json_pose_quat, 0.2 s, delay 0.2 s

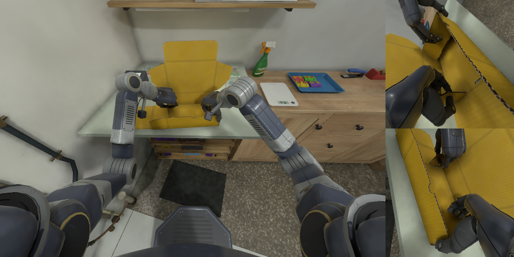R 525 -74 58, 16 -16 -97, 76 65 1, 68, tips 18 3 124, 21 84 125, 4 87 125, -12 83 121, -27 82 110. L 587 126 35, 41 6 -91, -15 99 0, 0, tips 15 -35 106, 20 -48 107, 7 -46 60, -10 -43 56, -22 -41 51. Base. Camera 101 2 506, 60 1 -80, 2 -100 0
{"right": {"position": [0.525, -0.074, 0.058], "rotation": [0.106, 0.414, 0.903, -0.041], "gripper": 0.068, "thumb": [0.018, 0.003, 0.124], "index": [0.021, 0.084, 0.125], "middle": [0.004, 0.087, 0.125], "ring": [-0.012, 0.083, 0.121], "little": [-0.027, 0.082, 0.110]}, "left": {"position": [0.587, 0.126, 0.035], "rotation": [0.213, -0.075, 0.974, 0.016], "gripper": 0.000, "thumb": [0.015, -0.035, 0.106], "index": [0.020, -0.048, 0.107], "middle": [0.007, -0.046, 0.060], "ring": [-0.010, -0.043, 0.056], "little": [-0.022, -0.041, 0.051]}, "base": [0.000, 0.000, 0.000]}

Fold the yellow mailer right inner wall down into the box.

{"right": {"position": [0.536, -0.095, 0.051], "rotation": [0.153, 0.235, 0.959, -0.028], "gripper": 0.065, "thumb": [0.015, 0.005, 0.124], "middle": [0.004, 0.086, 0.125], "ring": [-0.013, 0.083, 0.122], "little": [-0.027, 0.083, 0.110]}, "left": {"position": [0.587, 0.126, 0.010], "rotation": [0.198, -0.074, 0.977, 0.014], "thumb": [0.020, -0.056, 0.094], "index": [0.024, -0.032, 0.094], "middle": [0.007, -0.045, 0.063], "ring": [-0.011, -0.043, 0.056], "little": [-0.021, -0.041, 0.051]}, "base": [0.000, 0.000, 0.001]}
